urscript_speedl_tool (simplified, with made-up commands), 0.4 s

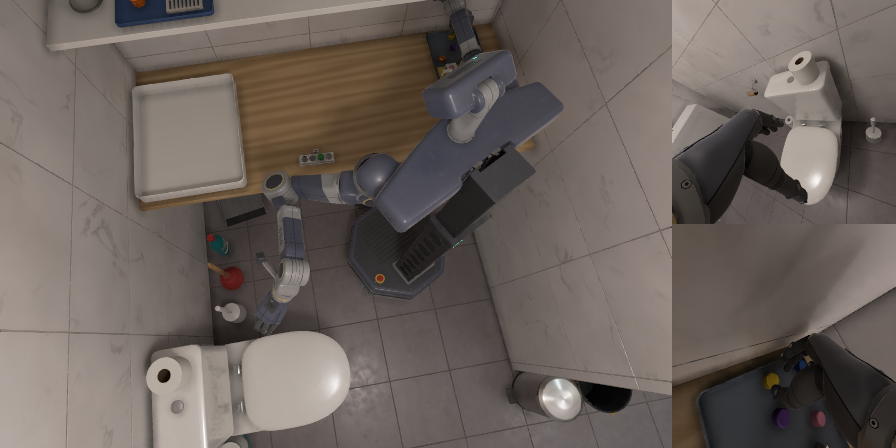R 503 1333 1261, 0 100 0, 67 0 74, 27, tips 15 26 125, 23 68 126, 7 68 126, -10 40 66, -22 39 60. L -190 1190 90, 0 100 0, 65 0 76, 96, tips 15 12 123, 21 -106 124, 4 -106 125, -13 -107 122, -28 -104 102. Base. Camera 2205, 0 96 29, 100 0 0

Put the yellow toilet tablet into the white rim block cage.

right: speedl(in_tool([0.000, -0.005, 0.059, 0.00, 0.00, 0.00]), a=5)
right: rq_move(183)
right: set_thumb([0.000, 0.000, 0.000])
right: set_index([0.000, 0.000, 0.000])
right: set_middle([0.000, 0.000, 0.000])
right: set_ring([0.000, 0.000, 0.000])
right: set_little([0.000, 0.000, 0.000])
left: speedl(in_tool([0.000, 0.000, 0.000, 0.00, 0.00, 0.00]), a=5)
left: rq_move(0)
left: set_thumb([0.000, 0.000, 0.000])
left: set_index([0.000, 0.000, 0.000])
left: set_middle([0.000, 0.000, 0.000])
left: set_ring([0.000, 0.000, 0.000])
left: set_little([0.000, 0.000, 0.000])
set_base([0.000, 0.000, 0.000])
